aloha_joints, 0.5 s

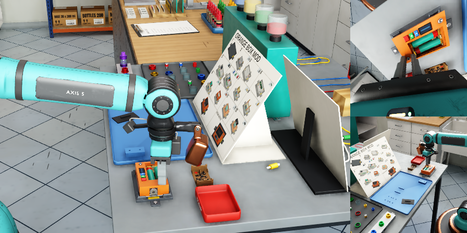R joints 4 -19 118 0 81 7, 458 -28 55, 0 0 -100, 19 98 0, 15. Camera 354 -1066 756, 11 89 -45, 99 -12 1
[0.070, -0.334, 2.054, 0.001, 1.419, 0.118, 0.13]

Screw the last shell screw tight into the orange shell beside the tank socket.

[0.070, -0.333, 2.053, -0.002, 1.420, -1.136, 0.13]
